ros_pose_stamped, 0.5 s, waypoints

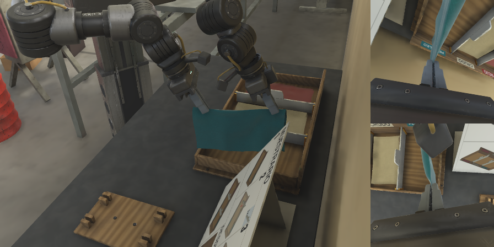R 565 21 214, 27 38 -88, 81 -58 0, 2. L 673 169 215, 27 38 -88, -81 59 1, 2. Base. Camera 1258 -360 734, -74 34 -58, 47 88 -7
right_pose: {position: {x: 0.5652, y: 0.0213, z: 0.2139}, orientation: {x: -0.864, y: -0.442, z: -0.215, w: 0.112}}
right_gripper: {position: 0.0025}
left_pose: {position: {x: 0.6728, y: 0.1694, z: 0.2153}, orientation: {x: -0.440, y: 0.865, z: 0.113, w: 0.213}}
left_gripper: {position: 0.0024}
base: {forward: 0.0000, left: 0.0000, turn_left: 0.000}

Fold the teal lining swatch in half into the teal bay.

right_pose: {position: {x: 0.5793, y: 0.0456, z: 0.1627}, orientation: {x: -0.909, y: -0.339, z: -0.226, w: 0.087}}
right_gripper: {position: 0.0054}
left_pose: {position: {x: 0.7177, y: 0.1647, z: 0.1627}, orientation: {x: -0.339, y: 0.909, z: 0.086, w: 0.229}}
left_gripper: {position: 0.0054}
